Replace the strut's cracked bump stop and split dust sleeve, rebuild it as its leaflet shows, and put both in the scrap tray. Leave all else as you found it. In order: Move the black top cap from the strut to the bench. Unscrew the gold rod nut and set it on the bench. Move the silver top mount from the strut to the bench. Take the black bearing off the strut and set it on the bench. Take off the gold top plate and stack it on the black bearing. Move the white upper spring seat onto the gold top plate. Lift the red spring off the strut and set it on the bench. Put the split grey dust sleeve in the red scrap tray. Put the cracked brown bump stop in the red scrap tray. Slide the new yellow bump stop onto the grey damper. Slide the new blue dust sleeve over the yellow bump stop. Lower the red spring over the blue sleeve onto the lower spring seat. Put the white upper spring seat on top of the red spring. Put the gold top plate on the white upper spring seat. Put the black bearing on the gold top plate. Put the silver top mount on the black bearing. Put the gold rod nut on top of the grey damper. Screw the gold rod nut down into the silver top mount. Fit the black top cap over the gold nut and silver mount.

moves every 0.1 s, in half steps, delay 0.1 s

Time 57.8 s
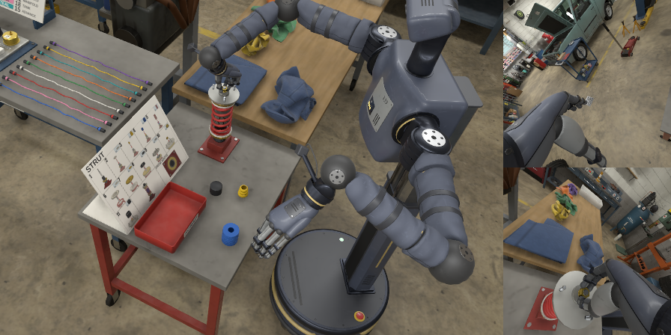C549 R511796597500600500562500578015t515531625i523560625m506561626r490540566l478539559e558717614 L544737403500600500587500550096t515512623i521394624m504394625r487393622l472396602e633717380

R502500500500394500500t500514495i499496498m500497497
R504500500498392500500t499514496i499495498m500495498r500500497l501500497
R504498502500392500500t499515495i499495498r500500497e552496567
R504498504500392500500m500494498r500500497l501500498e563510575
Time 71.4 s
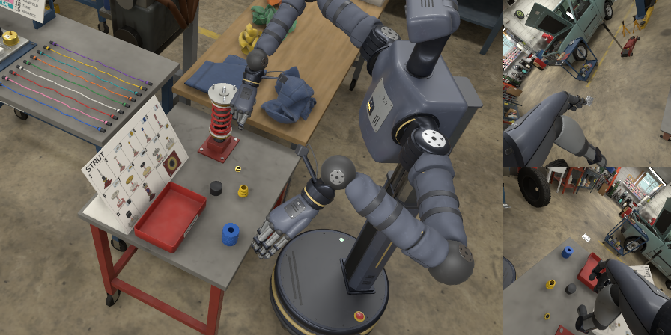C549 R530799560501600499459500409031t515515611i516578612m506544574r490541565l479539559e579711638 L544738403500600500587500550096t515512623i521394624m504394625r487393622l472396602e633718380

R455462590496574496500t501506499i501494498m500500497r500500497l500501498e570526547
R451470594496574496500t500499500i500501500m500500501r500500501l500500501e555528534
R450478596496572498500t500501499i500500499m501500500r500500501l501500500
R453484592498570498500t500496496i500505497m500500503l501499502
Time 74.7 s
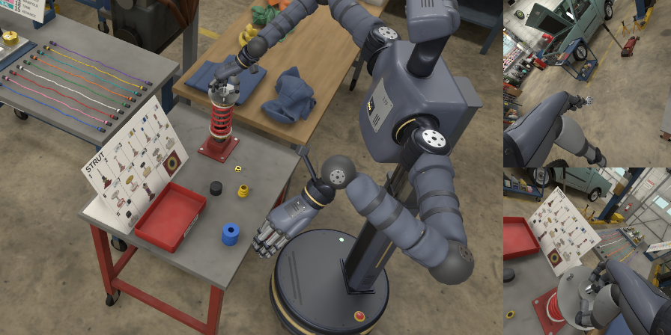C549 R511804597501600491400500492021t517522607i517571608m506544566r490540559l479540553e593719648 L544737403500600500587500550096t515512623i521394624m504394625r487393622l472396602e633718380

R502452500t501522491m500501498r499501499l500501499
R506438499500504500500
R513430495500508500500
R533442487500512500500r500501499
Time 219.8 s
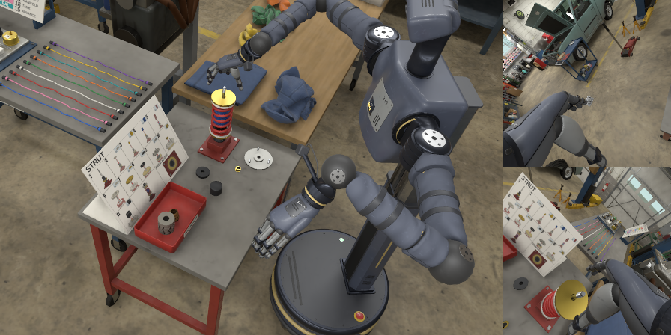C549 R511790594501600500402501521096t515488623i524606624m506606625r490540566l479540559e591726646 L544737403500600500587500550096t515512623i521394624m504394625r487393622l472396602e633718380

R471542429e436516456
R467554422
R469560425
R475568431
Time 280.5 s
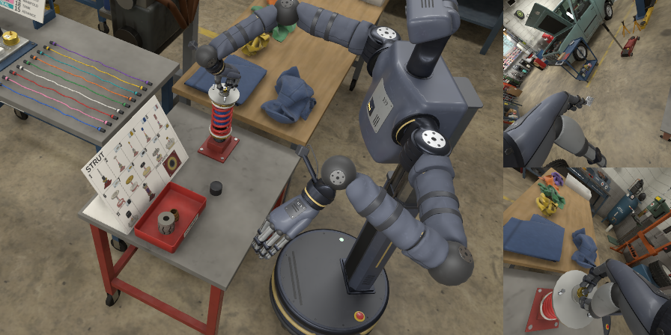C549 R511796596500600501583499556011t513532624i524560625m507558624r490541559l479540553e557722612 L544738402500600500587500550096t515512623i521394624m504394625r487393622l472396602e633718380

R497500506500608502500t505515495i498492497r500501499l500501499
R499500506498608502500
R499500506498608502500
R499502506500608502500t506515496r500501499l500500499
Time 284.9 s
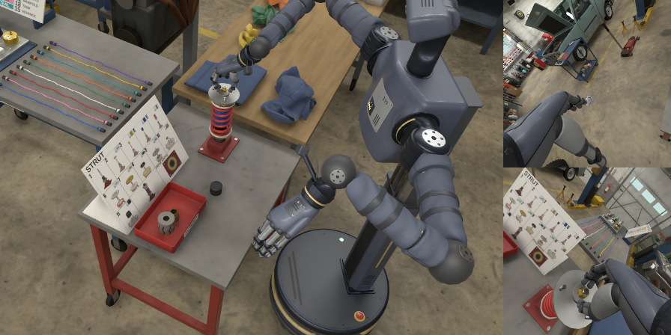C549 R511796597500600501401500512028t514525624i523568625m507569625r490540566l479539560e589716646 L544737403500600500587500550096t515512623i521394624m504394625r487393622l472396602e633718380

R498500502498490500500
hold
hold
Rt501503500i500496500m500496500
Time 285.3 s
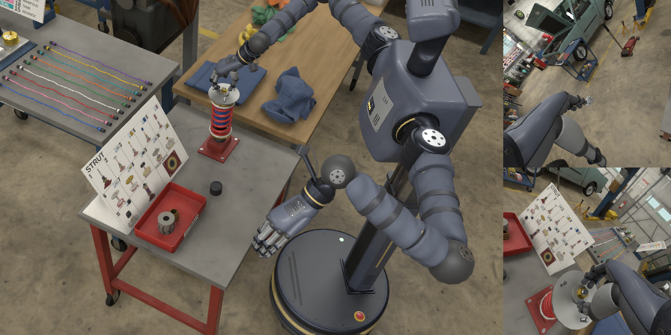C549 R511796597500600500400500498028t514525624i523568625m507569625r490540566l479539560e592717647 L544737403500600500587500550096t515512623i521394624m504394625r487393622l472396602e633717380

R502502500500502500500t501509500i500495500
Rt500504500i500495500m500496500
R500500500500504500500t500503500i500495500m500496500
R498498500500522500500t500497500i500496500m500496500
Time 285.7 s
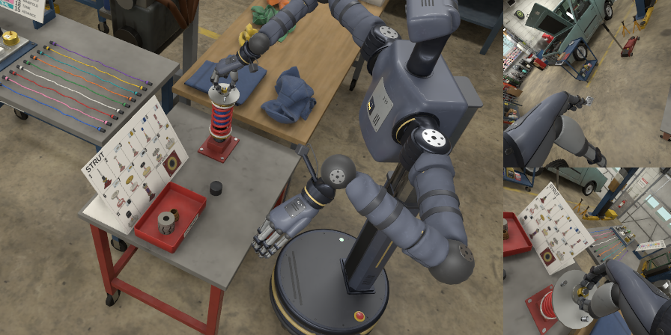C549 R511796597500600500400500498019t515530624i523564625m507565625r490540566l479539560e592717647 L544737403500600500587500550096t515512623i521394624m504394625r487393622l472396602e633717380

R500500500500544500500m500496500
R500502500500570500500t500504499i500498499m500500499r500500499
R500500500500592500500t501509498i499496498m500499499r500500497l500500498
R500500500502602500500t501513497i499495498m499497498l501500497
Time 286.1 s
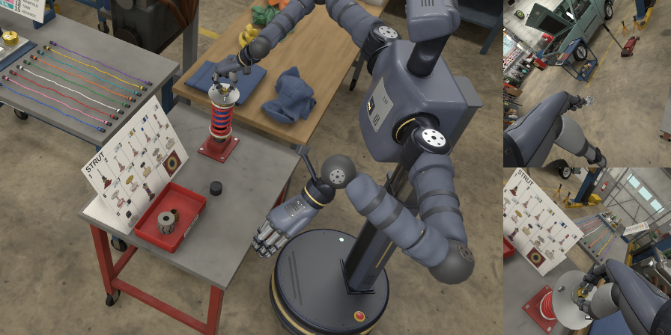C549 R511796597500600500405500530017t515529624i524561626m507561625r490540566l479539560e587718645 L544737403500600500587500550096t515512623i521394624m504394625r487393622l472396602e633717380

R500500500502602498500t502512497i499495499r500500497e424504438
R498500500500602498500t503514496i499494498m500496498r500500497l501501497
R496500500502604500500t504514496i499493498r500500497
R496500502502604500500r500500497l500500498
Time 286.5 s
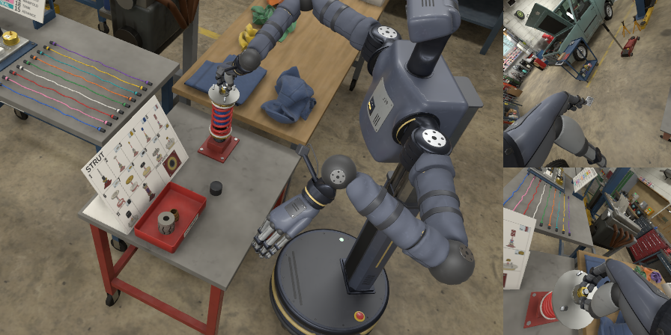C549 R511796597500600499452501588013t513532624i523560625m506559623r490540562l479540556e572720633 L544737403500600500587500550096t515512623i521394624m504394625r487393622l472396602e633718380

R498500502500604500500t505516495i499493498m500495499r500500497l500500498
R498500502500604498500l500500498e461506446
R498500502500604498500t506516495r500501497l500500498e459486442
R498500502500604500500m499497499l500501498e467482449
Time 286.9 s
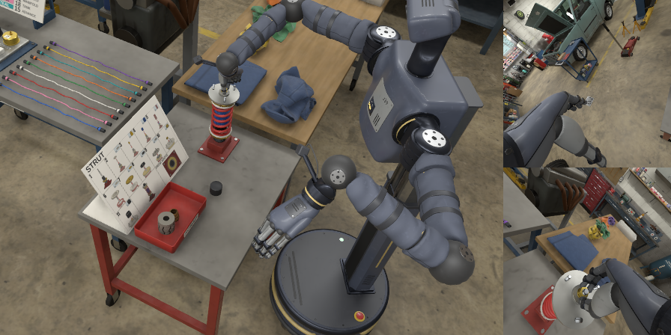C549 R512796597500600500528500596011t513532624i524559625m506558623r490540559l479540554e562723621 L544737403500600500587500550096t515512623i521394624m504394625r487393622l472396602e633717380

R496500504500604500500i498492497
R498500504500604500500r499501499e485516472
R498500504498604502500
R498500504498604502500
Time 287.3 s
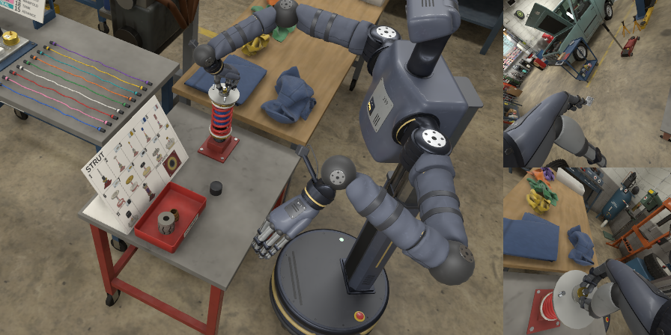C549 R511796596500600501587499549011t513532624i523560625m506558623r490541557l479541552e557723612 L544738402500600500587500550096t515512623i521394624m504394625r487393622l472396602e633718380

R499500506498604500500r500502499l500501499
R499500506500604500500
R500500504500606502500
R502500504500606502500
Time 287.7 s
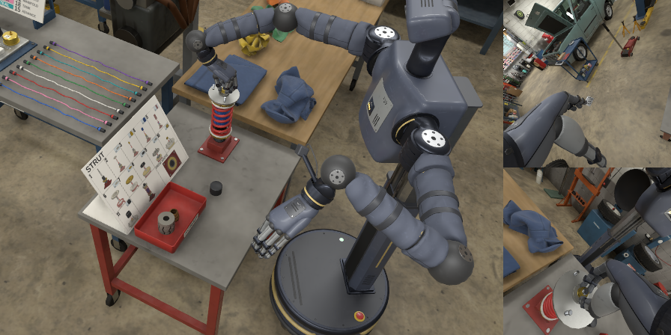C549 R511797596501600501597499474011t514533624i523560625m505558623r490543556l478542551e558728614 L544737403500600500587500550096t515512623i521394624m504394625r487393622l472396602e633718380

R502500504500604502500
R502500504500604502500
R502500504498604502500
R502500504498604502500
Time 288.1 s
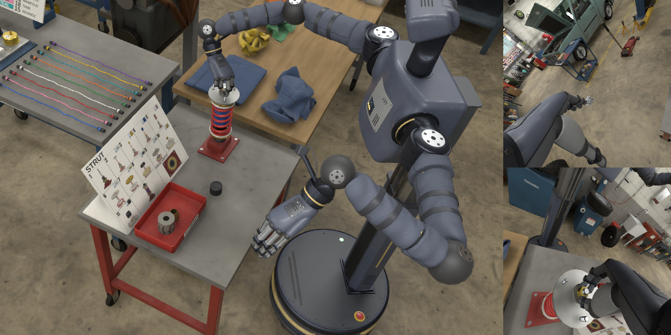C549 R511797596501600501550501414011t514533624i523560625m505558623r490543556l478542551e569728629 L544737403500600500587500550096t515512623i521394624m504394625r487393622l472396602e633718380

R502500504500602502500
R502500502498584502500
R502500502498560502500
R502500500500532502500
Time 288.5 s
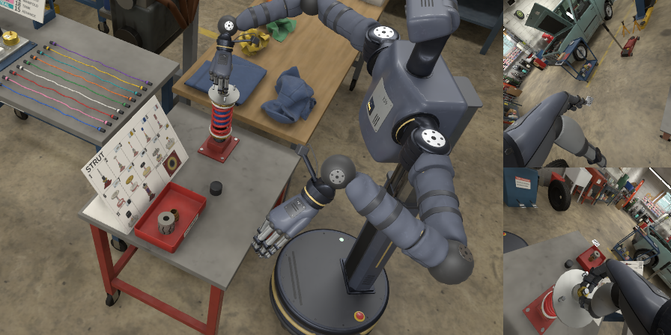C549 R511797597501600500481501402011t514533624i523560625m505558623r490543556l478542551e584727642 L544737403500600500587500550096t515512623i521394624m504394625r487393622l472396602e633718380

R502500500500512502500
hold
Rt506515495
R502500500500496500500t505511497i499493498m500498500
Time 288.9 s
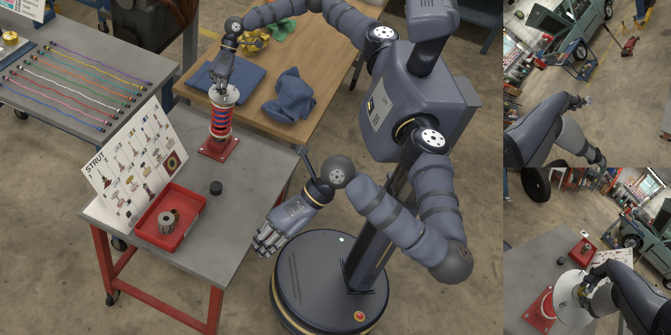C549 R511797597500600500467500406011t514533624i523560625m505558623r490543556l478542551e587726644 L544737403500600500587500550096t515512623i521394624m504394625r487393622l472396602e633718380

R502500500500478500500t501504499i500498499m500499500
R502500500500454500500t500499500i500501500m500501500
R502500500500426500500t499498500i500502500m500503500e448506461
R502500500500406500500t499497500i500503500m500504500
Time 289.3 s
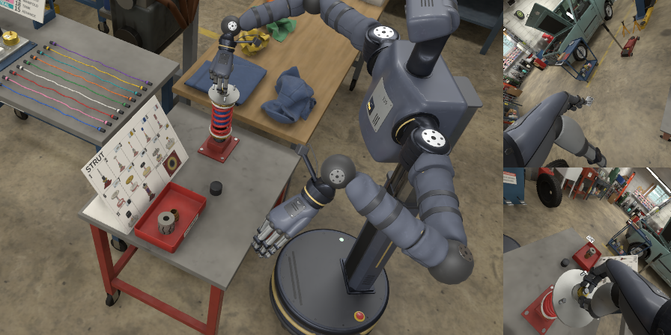C549 R511797597500600500484500401013t514532624i524562625m505558623r490543556l478542551e584727642 L544737403500600500587500550096t515512623i521394624m504394625r487393622l472396602e633718380

R500500500500396500500t500496500i500504500m500505500
R500500500500394500500t500495500i500505500m501507501r500498504l501498502
R500500500500396500500m501507502r500499504l500499503
R500498500502396500500t501498501i500502500m501504502r500498507l500499504
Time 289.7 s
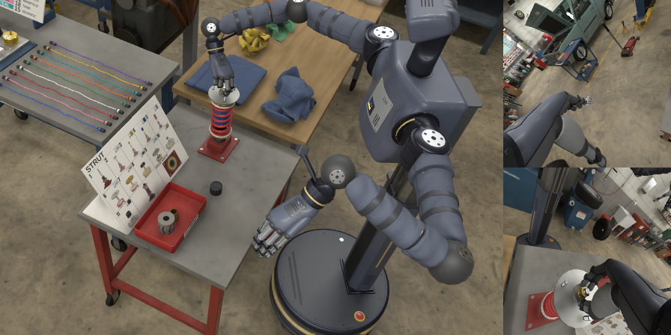C549 R511797597500600499555500417022t514528624i523566625m505564624r490542556l478542551e568729628 L544737403500600500587500550096t515512623i521394624m504394625r487393622l472396602e633718380

R500498500502396500500l500499503
R500498500502394500500r500500504l501497504
R500500500502394500500r500500502l501498503e474482461
R500498500502396500500r500500502l501500504
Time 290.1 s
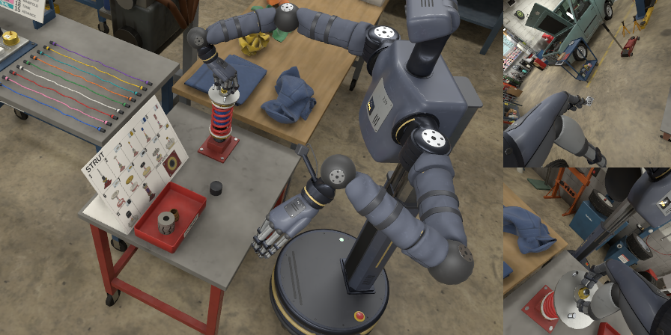C549 R511797597500600499598500481027t515526625i523568626m506568625r490541563l478540556e559729614 L544737403500600500587500550096t515512623i521394624m504394625r487393622l472396602e633718380

R498498500502396500500l500500502e493460489
R500500502500394500500r500500502
R500500502500394500500
R502500500500396500500
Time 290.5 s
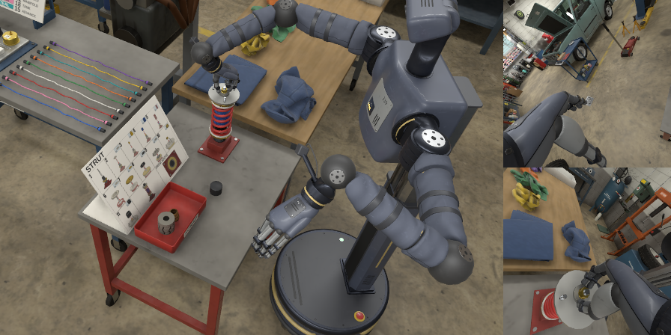C549 R511797597500600500582500557027t515526625i523568626m506568625r490541565l479539559e557721612 L544737403500600500587500550096t515512623i521394624m504394625r487393622l472396602e633718380

R500500500500398500500e519464530
R500500500500398500500e526476541
R500500500500396500500
R500500500500396500500
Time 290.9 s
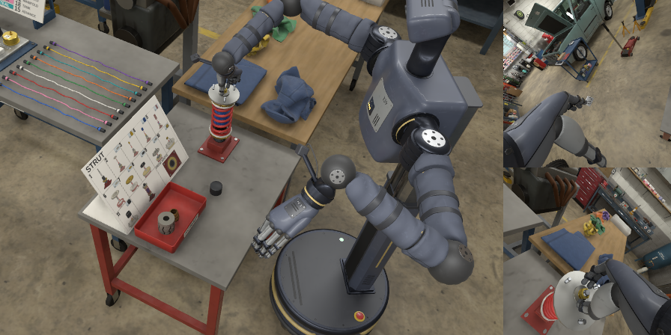C549 R511797597500600500518500598027t515526625i523568626m506568625r490541566l479538559e561715619 L544737403500600500587500550096t515512623i521394624m504394625r487393622l472396602e633717380

R502500500500396500500
R502500500500396500500
R500500500498396500500e577514576
R500498500498396500500
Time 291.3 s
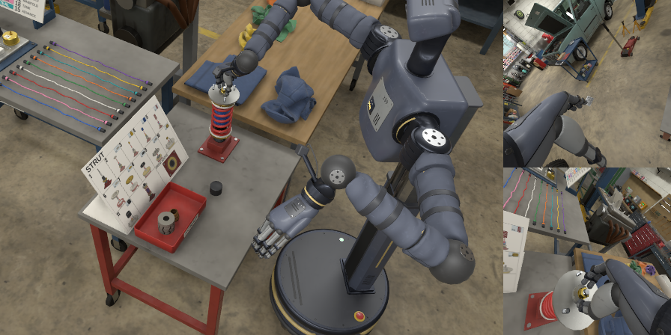C549 R511797597501600500442500581027t515526625i523568626m506568625r490541566l479538559e572712632 L544737403500600500587500550096t515512623i521394624m504394625r487393622l472396602e633717380

R502500502498396500500e584524565
R500498502498400502500
R500500504498418502500
R498500504498442502500
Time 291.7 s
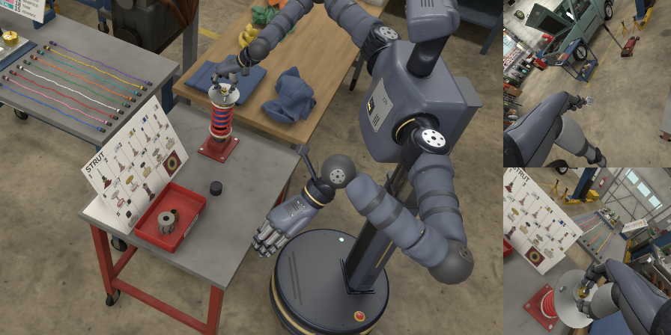C549 R511797596501600500401501517027t515526625i523568626m506568625r490541566l479538559e588717645 L544737403500600500587500550096t515512623i521394624m504394625r487393622l472396602e633718380

R498500502498470502500
R498500502
R498500500500500500500
hold
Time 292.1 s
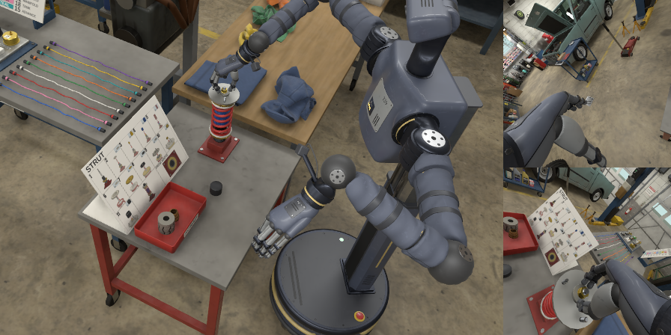C549 R511797597500600500401500489027t515526625i523568626m506568625r490541566l479538559e593717648 L544737403500600500587500550096t515512623i521394624m504394625r487393622l472396602e633718380

Rt500506500i500495500m500495500
Rt500507500
Ri500494500m500494500
Rt500502500m500497500
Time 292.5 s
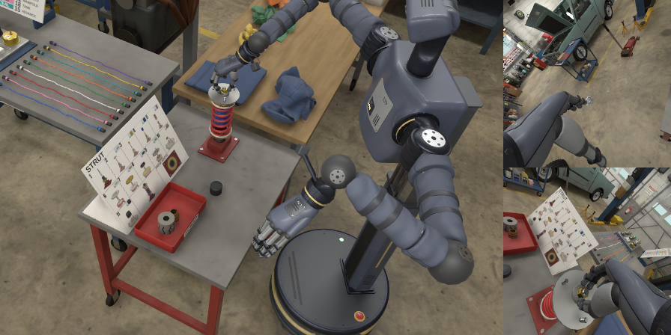C549 R511797597500600500401500489020t515529625i524565626m506565626r490541566l479538559e592717647 L544737403500600500587500550096t515512623i521394624m504394625r487393622l472396602e633718380

R500500500500506500500t501506498i500498499m500498499r500500499l500501500
R500500502500524500500t501512496i499497498m500497498r500500497l501501498
R500500500500546500500t502516495i499495498m500495497
R498500500500574500500i499494498r500500497l501501497
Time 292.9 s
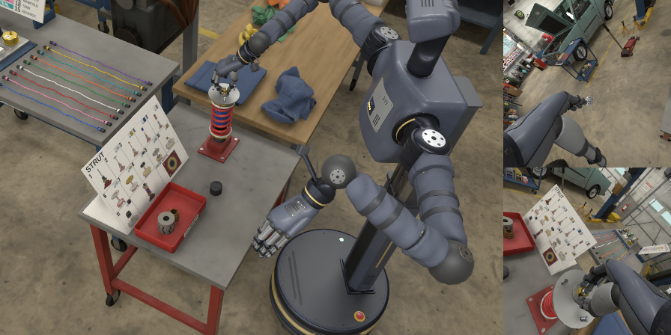C549 R511797597500600500400500497015t515532624i524562625m506561625r490541565l479539559e592717647 L544737403500600500587500550096t515512623i521394624m504394625r487393622l472396602e633718380

R496498502500596500500t502515495i499493498m499494497r500500497
R496498502502608500500l500500498
R496498502502610500500t502516495i499493498m499493498r500500497l500500498
R498498502502610500500m500494498r500500497l500500498
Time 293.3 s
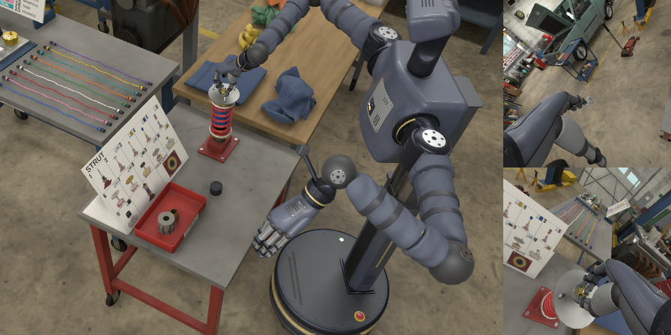C549 R511797597500600499419501559013t515532624i523561624m506561624r490541562l479540556e580719640 L544737403500600500587500550096t515512623i521394624m504394625r487393622l472396602e633718380

R498498504502610498500
R498498504502610498500t503517494r500501497l500501498e440512434
R500498502502612498500
R500498502500612498500e458510442
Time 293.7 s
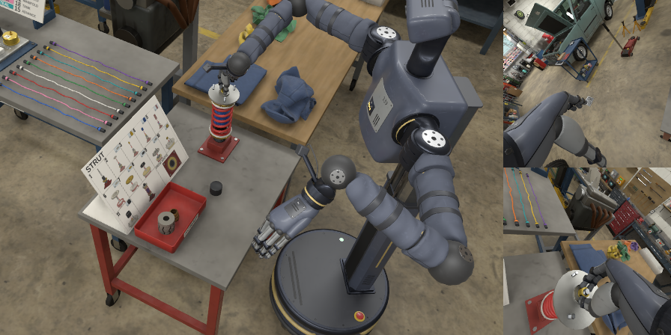C549 R511797597500600500488500599013t514532624i523559624m506560624r490541559l479540553e566722626 L544737403500600500587500550096t515512623i521394624m504394625r487393622l472396602e633718380

R500500504500610500500r499501498l500501498e461492444
R500498504500610500500e467484449
R500498504500610500500
R500498502500610500500
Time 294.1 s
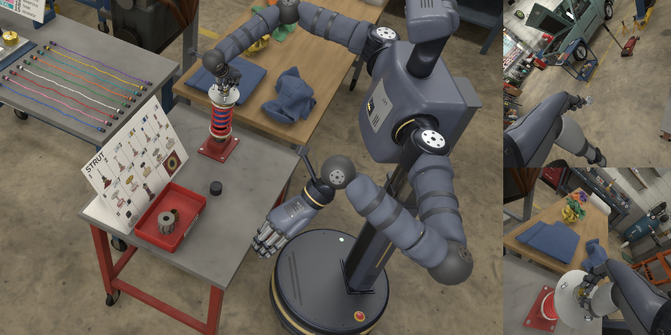C549 R511797596500600500565500576012t514533624i524560624m506561625r490542556l478542551e558722614 L544738403500600500587500550096t515512623i521394624m504394625r487393622l472396602e633718380

R502498502500610500500
R502498502498610500500e504516504
R502498502498610500500
R502498502500610500500
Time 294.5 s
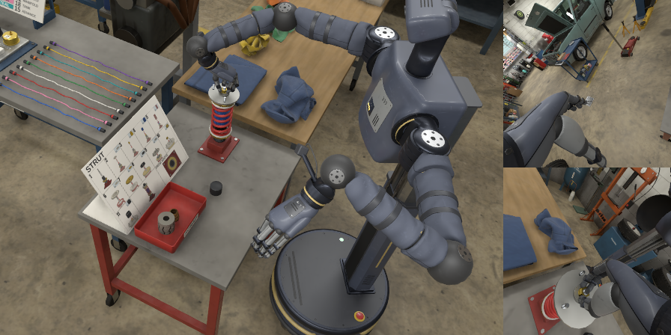C549 R511797597500600501600500504012t514533624i524560625m506561625r490542556l478542551e557726612 L544737403500600500587500550096t515512623i521394624m504394625r487393622l472396602e633718380

R502498502500610502500
R502498502498610502500
R502498502498610502500t503515495m500492496r500501500
R500498502498610502500
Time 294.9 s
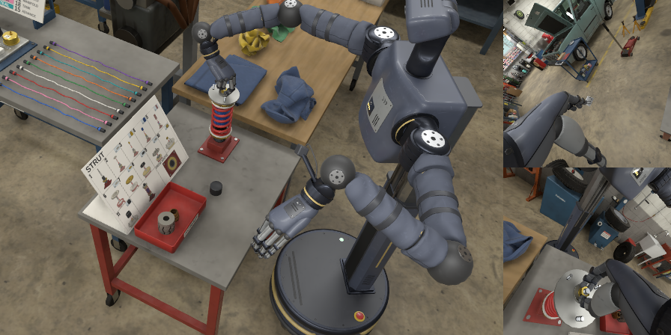C549 R511797597500600501571501429012t514533624i524560625m506561625r490542556l478542551e564728623 L544737403500600500587500550096t515512623i521394624m504394625r487393622l472396602e633718380

R500498500498612502500
R500498500500612502500
R500496502500606502500
R500496500498588504500
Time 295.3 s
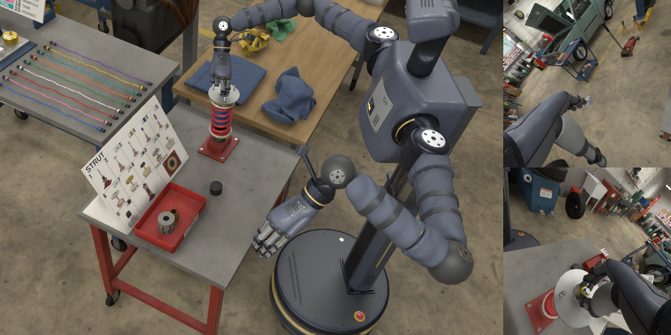C549 R511797597501600501496501400012t515533624i524560625m507561624r490543556l478542551e581727640 L544737403500600500587500550096t515512623i521394624m504394625r487393622l472396602e633718380

R500496500498564504500
R498496500498534502500
R498496500498512502500
hold
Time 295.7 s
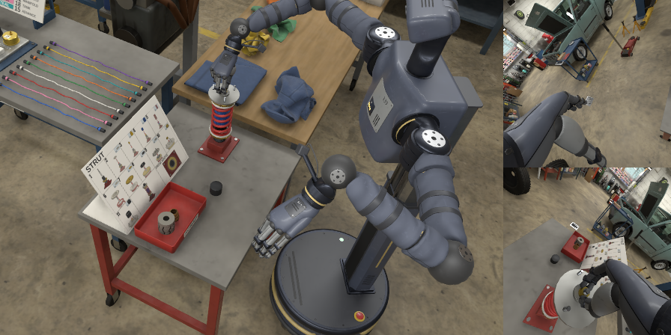C549 R512797597501600500450500413012t513534624i524560624m507562625r490543556l478542551e590724646 L544737403500600500587500550096t515512623i521394624m504394625r487393622l472396602e633718380

Rt506515495m499490496
Rt504511497i499496499m499493497
Rt501504499i500499499m500497499
R498498502t500499500i500501500m500501500
R498498502502498500500t500498500i500502500m501502500
R498498502502492500500t500497500i500503500m500504500
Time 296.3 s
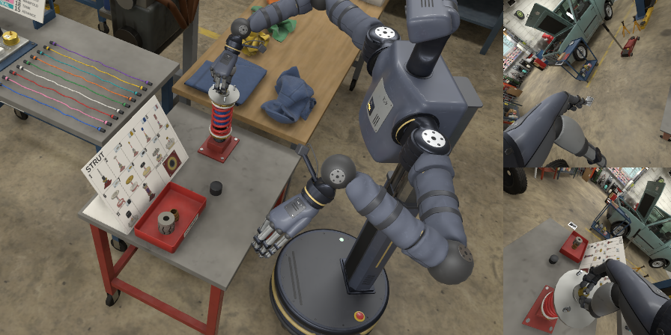C549 R511797597500600500449500414014t513532624i525561624m506563625r490543556l478542551e591724647 L544737403500600500587500550096t515512623i521394624m504394625r487393622l472396602e633718380

R498500502500460500500t500496500i500504500m500504500
R500502500500426498500t501495500i499505500r500498504l500498504
R500502498500408498500i499504500r500499504l500499503
R498500498500404500500m500501500r500498507l501498506
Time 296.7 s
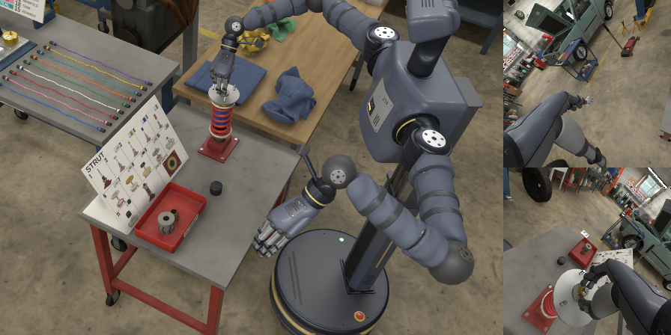C549 R511797597500600501476501403023t513528624i524566625m507567625r490542557l478541551e585726643 L544737403500600500587500550096t515512623i521394624m504394625r487393622l472396602e633718380

R500500498500404500500t501499500
R502500498500410498500r500500504l500500503
R502500498500444498500r500500502l500500502
R502500500500480498500r500500502l500500502
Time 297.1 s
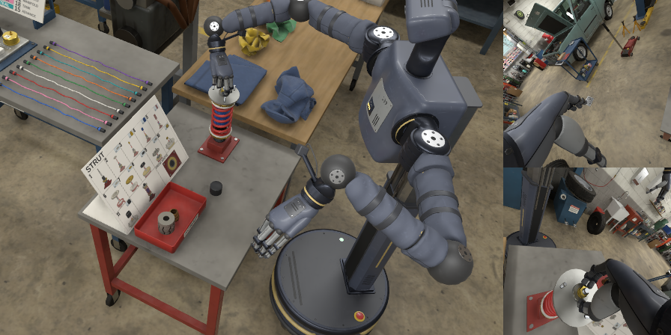C549 R511797597499600500545500411027t514526624i524568625m507568625r490541563l479539557e571729631 L544737403500600500587500550096t515512623i521394624m504394625r487393622l472396602e633718380

hold
Rr500500502
Rr500500501
hold
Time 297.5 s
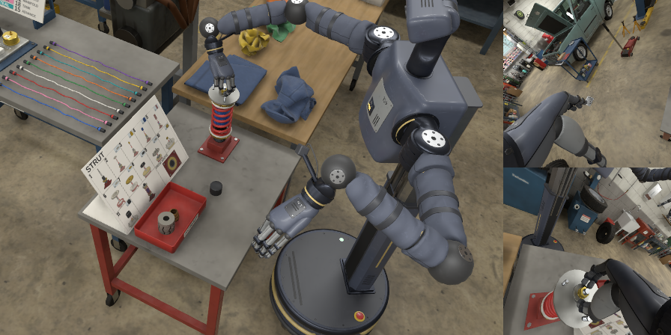C549 R511797597500600499552499415027t515526624i524568625m507568625r490541565l478539559e569729629 L544737403500600500587500550096t515512623i521394624m504394625r487393622l472396602e633718380

Rt500507501i500494501m500496501
Rt500509501i500491501
Rt500504500i500496500m500495500
Rt500504500i500495500m500494500
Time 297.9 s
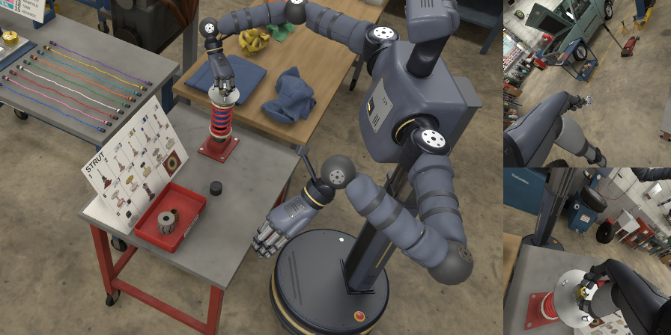C549 R511797597500600500552500415019t515531625i524564626m507565626r490541566l478539559e569729628 L544737403500600500587500550096t515512623i521394624m504394625r487393622l472396602e633718380

Rt501509497i499494498m500496498
Rt503522492i498488496m499491496r500500497l501500498
Rt504533485i497483493m499486492
Rt504528488i498486495m499487494r500500497l501500497
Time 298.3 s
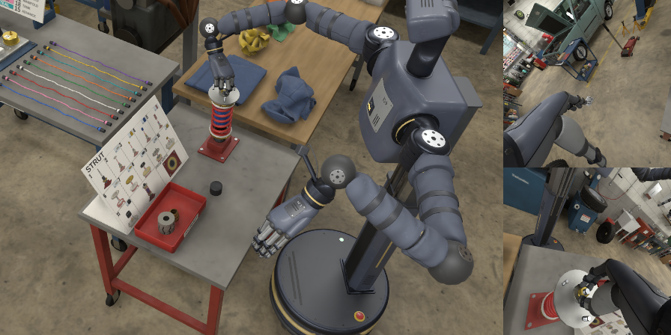C549 R511797597500600500552500415012t515534624i524560625m506562625r490541565l479539558e569729628 L544737403500600500587500550096t515512623i521394624m504394625r487393622l472396602e633718380

R500498498500524500500r500500497e516492518
R500498498502564500500t503525489l501500498
R500500498502594500500t504527488i496487495r500500497l500500498
R500500500500604502500t506528488i496487495m500486494r500500497l500500498
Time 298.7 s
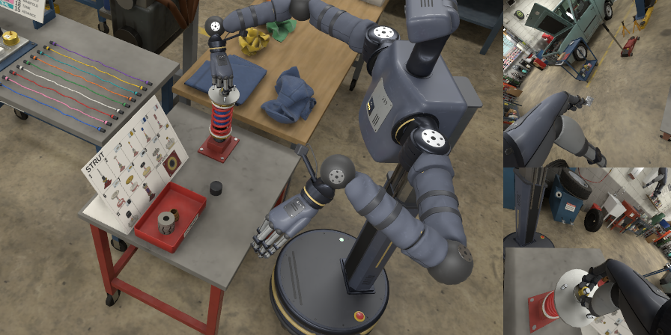C549 R511797597501600501523501403010t512535623i525558625m506562625r490540561l479540555e573728633 L544737403500600500587500550096t515512623i521394624m504394625r487393622l472396602e633718380

R498498498498580502500t509528488m500485493l500500498
R494498499498540502500t513525489i497489495m499485493r500501497l500501498
Rt515522492i497491497m498488495l500501498
Rt515519493i497492497m498490495
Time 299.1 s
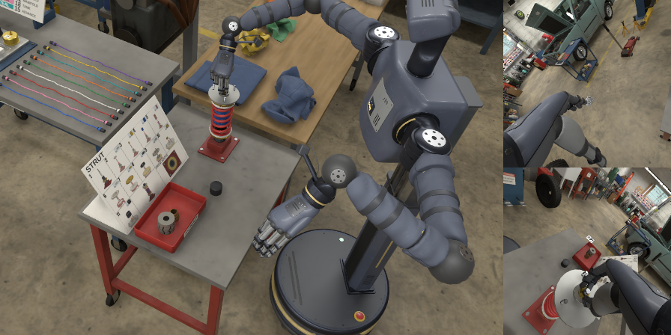C549 R511797597500600499477499403009t508536623i525559625m506561625r490541558l479540553e585727643 L544737403500600500587500550096t515512623i521394624m504394625r487393622l472396602e633718380

Rt513517494m500493497r500501498l500501499
R502498498t506509498i499495498m500497499r500500499
Rt499500500i501499500m500500501r500500501l500500501
Rt499499500i501501500m500502500
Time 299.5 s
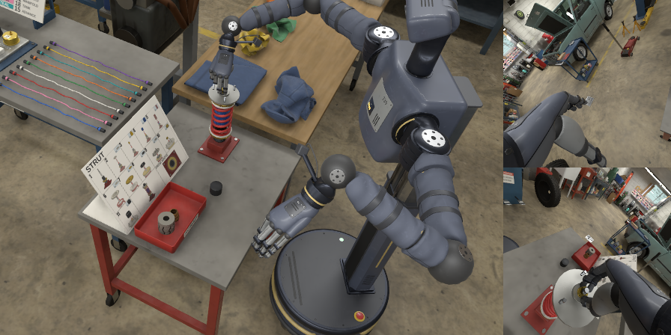C549 R511797597500600499477499403010t510535624i524560625m506560624r490541556l478541552e585727643 L544737403500600500587500550096t515512623i521394624m504394625r487393622l472396602e633718380

Rt500498500i500502500m500503500r500500501
Rt501498499i500504499m500504499
Rt502492500i500508500m500508501r500499502l500500501
Rt505489500i499508500r500500503l501499504
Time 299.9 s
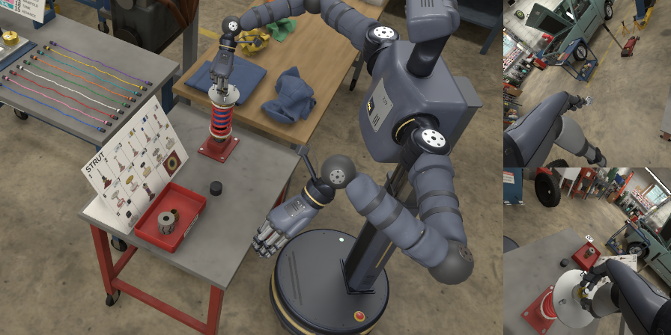C549 R511796597500600499477499403017t509532623i525563625m506564624r490541558l478541553e585726643 L544737403500600500587500550096t515512623i521394624m504394625r487393622l472396602e633718380

Rt505491501r500499503l500499503
Rt504497500r500500502l500500503
Rt502500500m500501500r500500502l500500502
R500496500r500500502
